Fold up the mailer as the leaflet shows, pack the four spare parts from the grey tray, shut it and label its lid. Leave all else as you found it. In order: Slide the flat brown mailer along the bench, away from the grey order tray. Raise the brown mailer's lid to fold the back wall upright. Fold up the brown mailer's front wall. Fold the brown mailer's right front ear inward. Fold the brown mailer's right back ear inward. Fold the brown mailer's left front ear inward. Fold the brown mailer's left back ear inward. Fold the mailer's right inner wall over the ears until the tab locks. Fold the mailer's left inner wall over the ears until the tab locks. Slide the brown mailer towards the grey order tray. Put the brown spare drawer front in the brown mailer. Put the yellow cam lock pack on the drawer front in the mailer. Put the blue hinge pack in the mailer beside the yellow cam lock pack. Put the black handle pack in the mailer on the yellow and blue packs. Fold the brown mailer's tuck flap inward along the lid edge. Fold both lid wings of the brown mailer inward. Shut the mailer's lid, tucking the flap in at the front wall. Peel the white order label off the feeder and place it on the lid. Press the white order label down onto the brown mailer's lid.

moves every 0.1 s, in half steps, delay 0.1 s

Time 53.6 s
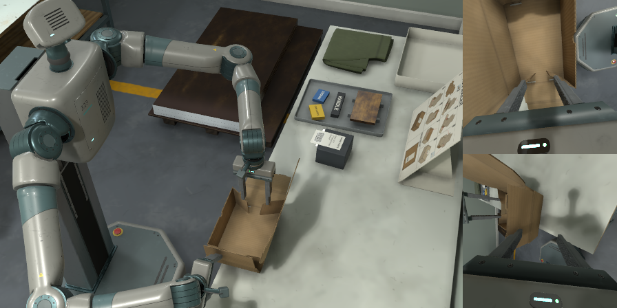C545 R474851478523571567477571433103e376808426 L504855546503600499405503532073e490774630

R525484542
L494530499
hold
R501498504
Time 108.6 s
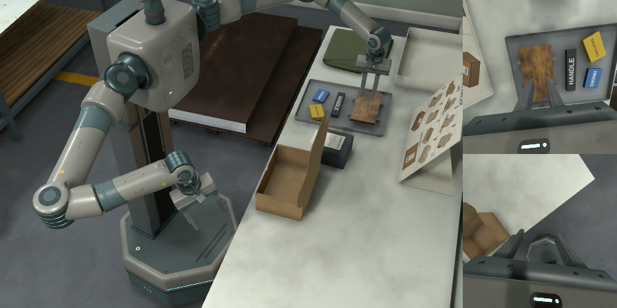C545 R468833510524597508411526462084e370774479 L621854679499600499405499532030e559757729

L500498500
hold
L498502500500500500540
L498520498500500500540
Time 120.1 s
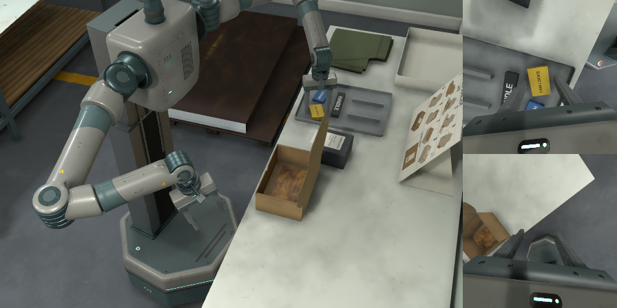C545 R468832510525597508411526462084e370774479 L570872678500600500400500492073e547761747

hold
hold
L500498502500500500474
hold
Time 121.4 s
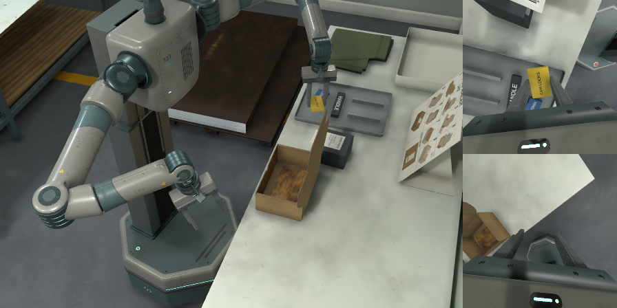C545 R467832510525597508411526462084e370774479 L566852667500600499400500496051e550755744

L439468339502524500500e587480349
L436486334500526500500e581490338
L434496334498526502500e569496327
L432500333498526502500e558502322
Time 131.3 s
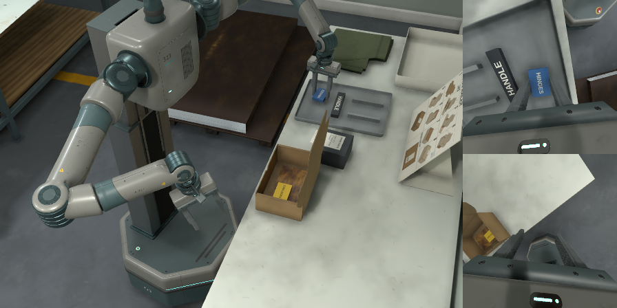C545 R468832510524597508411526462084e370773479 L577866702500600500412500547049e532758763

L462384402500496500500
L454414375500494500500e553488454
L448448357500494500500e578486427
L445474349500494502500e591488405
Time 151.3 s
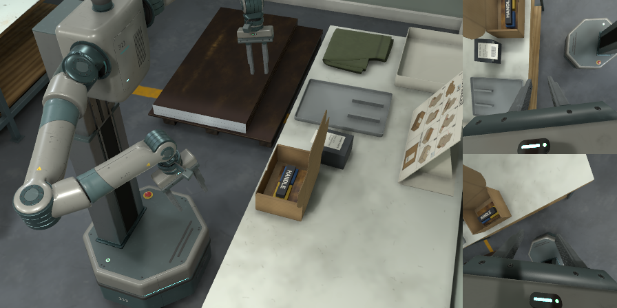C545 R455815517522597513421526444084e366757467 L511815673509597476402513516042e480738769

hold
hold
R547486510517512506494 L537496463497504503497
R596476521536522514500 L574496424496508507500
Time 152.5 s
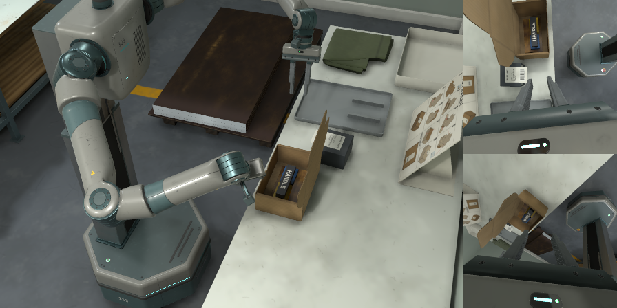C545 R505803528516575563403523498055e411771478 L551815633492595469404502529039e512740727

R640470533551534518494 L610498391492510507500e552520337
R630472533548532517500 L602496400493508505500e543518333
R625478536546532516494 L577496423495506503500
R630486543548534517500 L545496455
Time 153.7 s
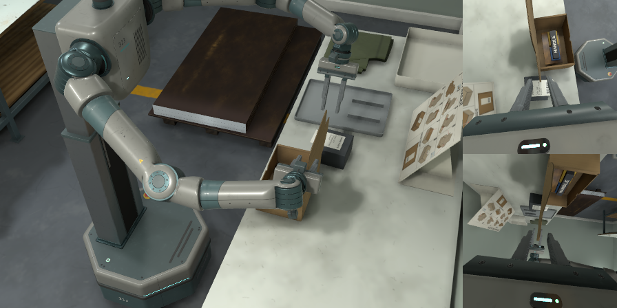C545 R543798537530543585406497534039e440775499 L571815613486593466406498534039e519743697

hold
R496498501
hold
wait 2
R507510526500500498500
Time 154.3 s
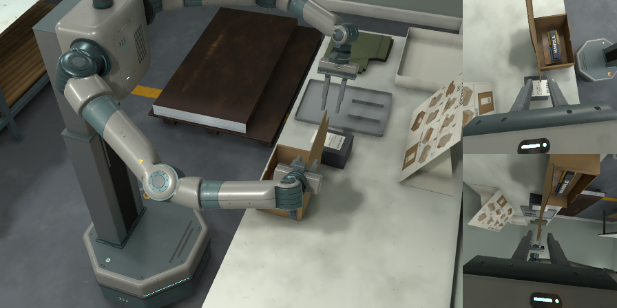C545 R543798537530543585406497534039e439775498 L571815613486593466406498534039e519743697

R513520550499500496500
R517526561
R513520550
R508512530
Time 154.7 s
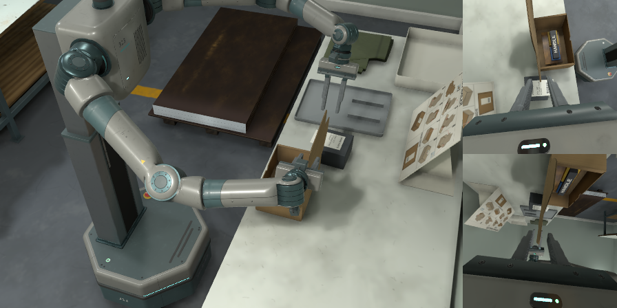C545 R546802544530543585406499534039e441779502 L571815613486593466406498534039e519743697

hold
R499500506
hold
hold
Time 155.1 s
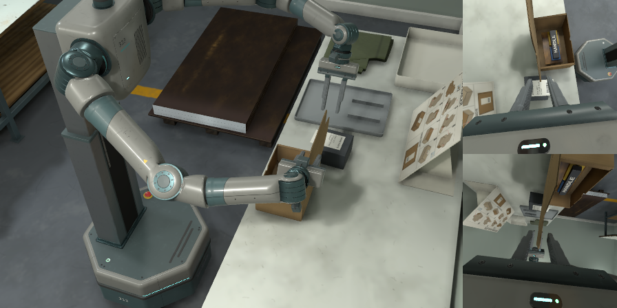C545 R547803547531543585406499534039e441779503 L571815613486593466406498534039e519743697

hold
R498498502500500500494
hold
R496498499500500500494
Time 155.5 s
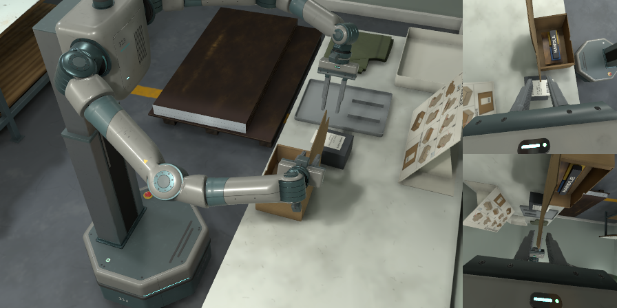C545 R547803547530543585406499534033e442779503 L571815613486593466406498534039e519743697

hold
R496496499500500500494
hold
R498496502500502500494
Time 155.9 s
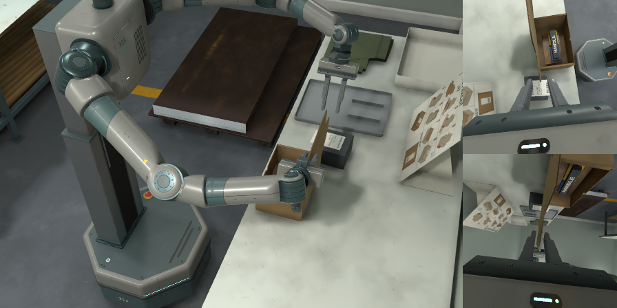C545 R547803547530543585406499534021e441779503 L571815613486593466406498534039e519743697

hold
R498498502500500500494
hold
R498498502500500500497
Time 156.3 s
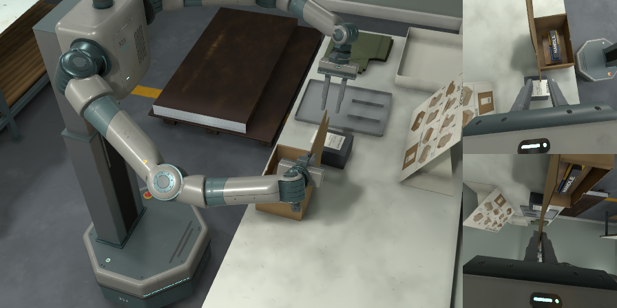C545 R547803547531543585406499534009e441779503 L571815613486593466406498534039e519743697

hold
R496498501500500498497
hold
R493500503496500489500
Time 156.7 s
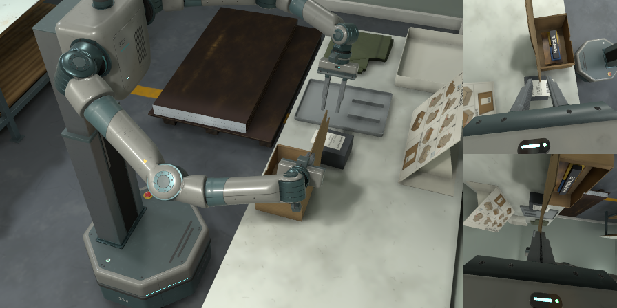C545 R547803547531543585406499535002e441779502 L571815613486593466406498534039e519743697

R487504505490500469504
R477508509482500445500e434550467
R469512512472500422500
R464518513467500407500 L498498500
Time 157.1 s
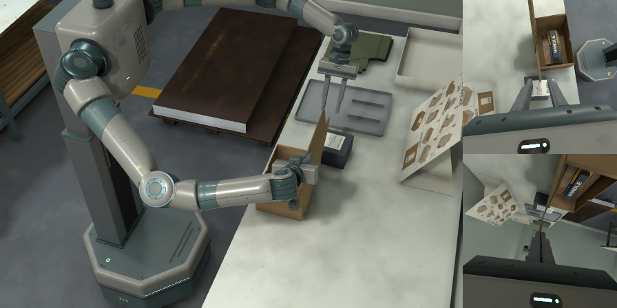C545 R544803548542541581409526534002e431786497 L570815613486593465406498534039e519743697

R464524513465498400500
R469530512465498398500
R473534510465498398500
R477538509465498400500
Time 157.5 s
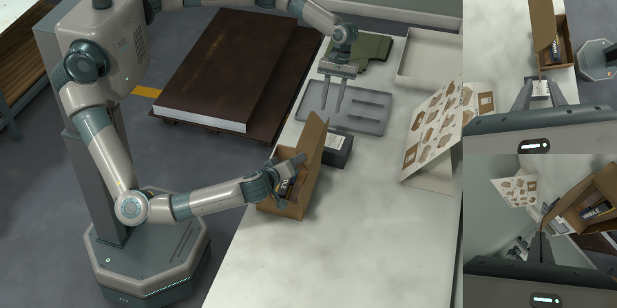C545 R539807550562526574441577522002e413803497 L571815613486593466406498534039e519744696

R482538508464500402500e448624605
R488540508464500404500e477630651
R495540505466502404500e507620682
R500540502465502406500e536590682
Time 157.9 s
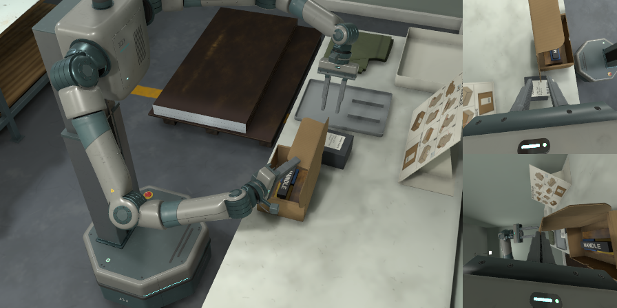C545 R537813550570503571493600503002e406823518 L571815613486593466406498534039e519743696

R504540501467504409500e553552647
R506536501470504415500
R508530500474504425500
R508522500480504442500
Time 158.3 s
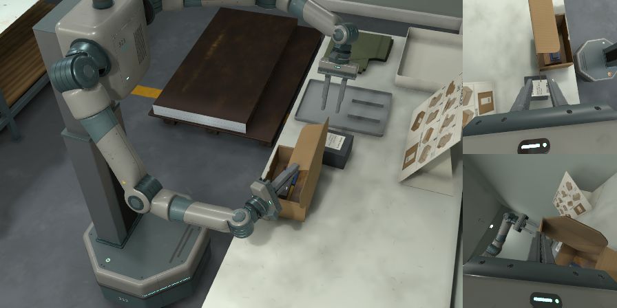C545 R538819550566481572542590486002e415829537 L571815613486593465406498534039e520744696

R506514499487502464500
R500502500498502498500
R493488503511502535500
R489478506521502564500
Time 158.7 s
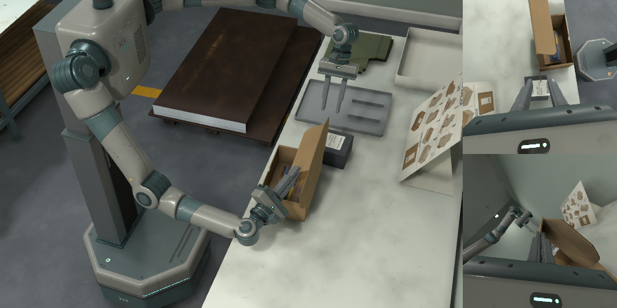C545 R538819550565478573548586483002e418828538 L571815613486593466406498534039e519743696

R487470505527502580500
R489468506530500587500
R493466503532500587500
R498466502532500587500
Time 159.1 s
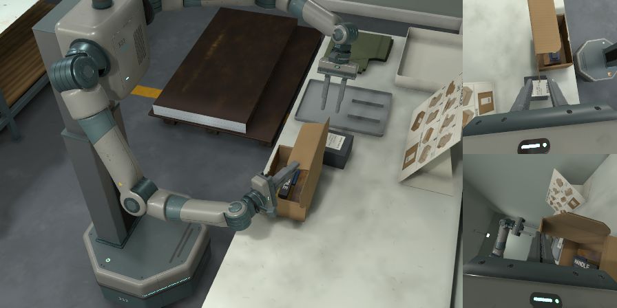C545 R537814551571499570503600499002e409829530 L571814613486593465406498534039e519744696

R502470500529500580500
R504474499527500574500
R502482498519498551500
R500490500512498531500
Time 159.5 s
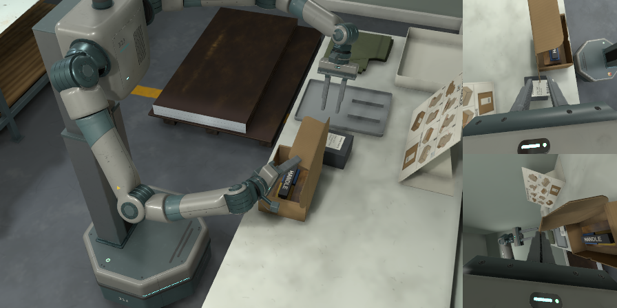C545 R538809550568518571462591514002e412822519 L571815613486593466406498534039e519744696

hold
hold
hold
hold
R498498500500500500500
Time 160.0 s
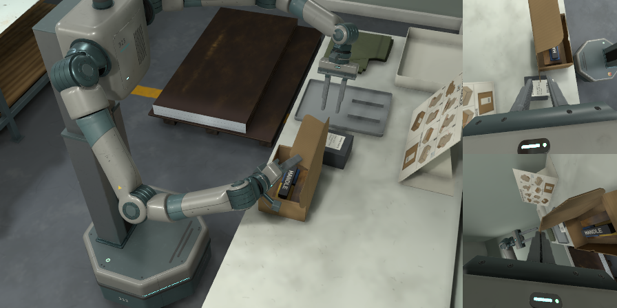C545 R538809550567520572457589516002e412820518 L571815613486593466406498534039e519743696

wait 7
R498498502500500500538
hold
hold
hold
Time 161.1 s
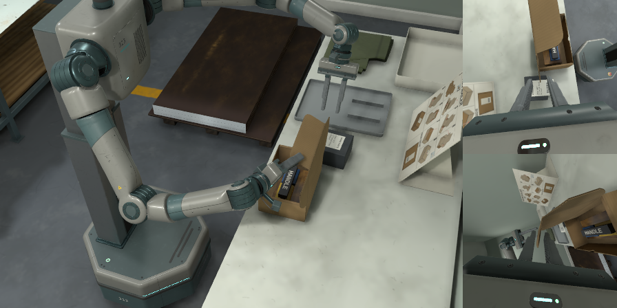C545 R538809550567520572457589516040e412820518 L571815613486593466406498534039e519743696

R494496499
R472490471
R442482438500498500500
R440482429479488493500
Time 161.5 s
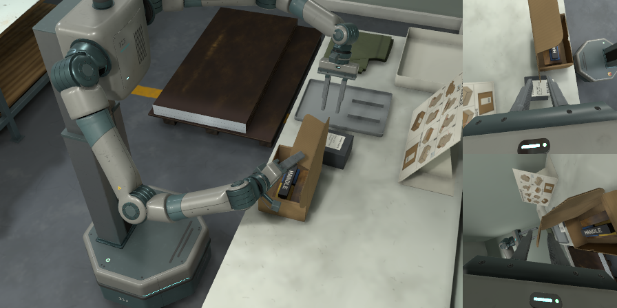C545 R536808548567520572457589516040e409820515 L571815613486593465406498534039e519743696

R456486441454474484500
R478492458432464475500
R491496465422458473500
R494498470420456472500
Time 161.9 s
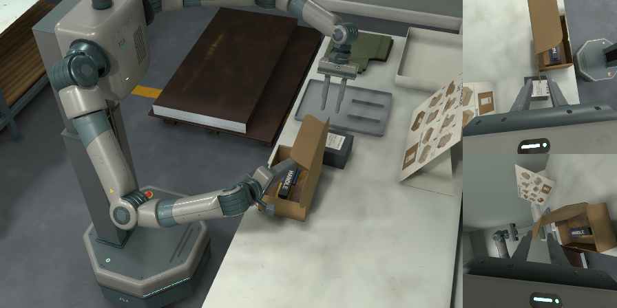C545 R529806538559533573465593486040e411811504 L571814613486593466406498534039e519743696

R492498470418456472500
R491498467418458472500
R491496467418458472500
R491496467418458472500
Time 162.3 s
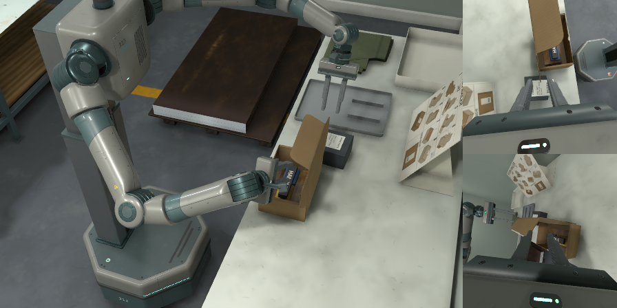C545 R528807533549558565489578438040e417799497 L571815613486593466406498534039e519743696

R492498470418456472500
R494498470418456472500
R494498470420456472500
R505504477435444477500
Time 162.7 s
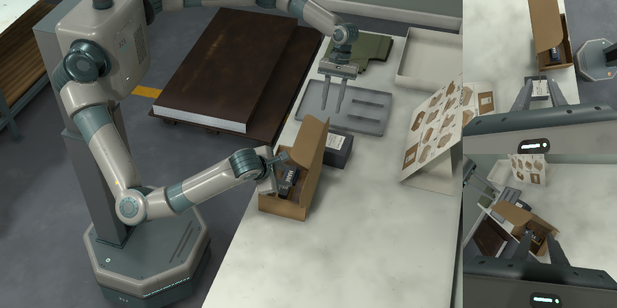C545 R527807528546577544519540410040e419790492 L571815613486593466406498534039e519743696

R518516485452428487500
R530526492464414498500
R537530498467408501500
R537530500469406503500
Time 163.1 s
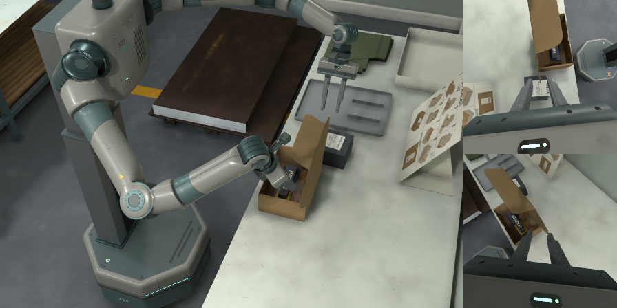C545 R530810525535586537557512419040e430782494 L571815613486593466406498534039e519743696

R535528500469408503500
R524518501477432501500
R512508501485460501500
hold
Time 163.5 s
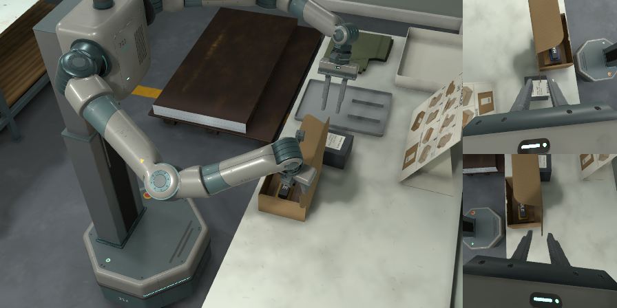C545 R536814525515592536588504453040e443773501 L571815613486593466406498534039e519743697

hold
hold
hold
R508532512499498494500 L494532489499500496500
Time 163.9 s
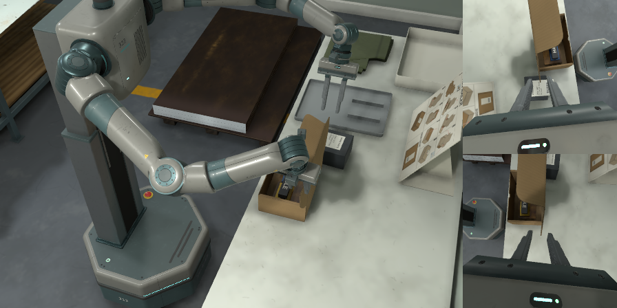C545 R536815524514593535590503457040e444772501 L571815613486593466406498534039e519743697

R515562524498496489500 L491562477497498493500
R516576528 L488574473497498493500
R515562524497498493500 L491560477
R509536514 L493536486
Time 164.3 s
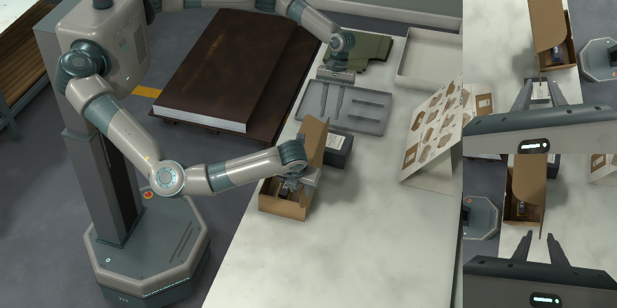C545 R539824528517592534591499459040e444778504 L570824610489593465406501534039e519749695

R502516509 L495516495
hold
R498498502500500500500
L498498502
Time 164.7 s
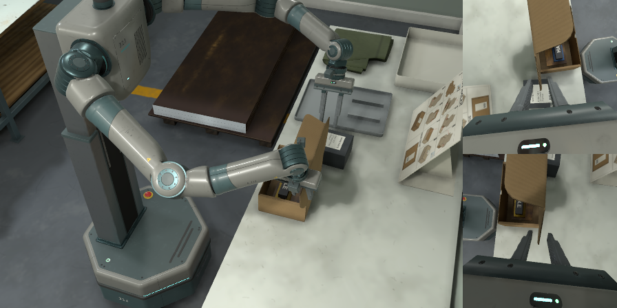C545 R540827529518593533591497459040e443779504 L569827608489593464406502533039e519751695

R498498502
R498498502500500500494 L498498502500500500461
hold
R496498501500500500494
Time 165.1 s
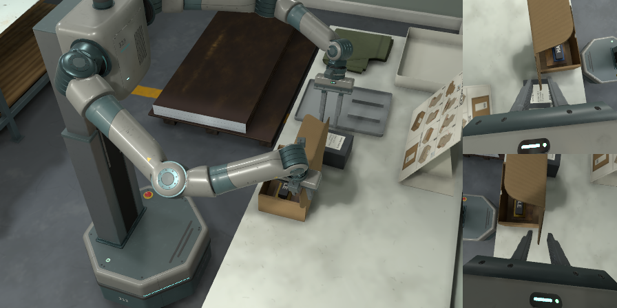C545 R540828529517593533591498459034e444779505 L569827608489593464406502533012e519751695

hold
R498498502500500500494
hold
R498496500500500500494
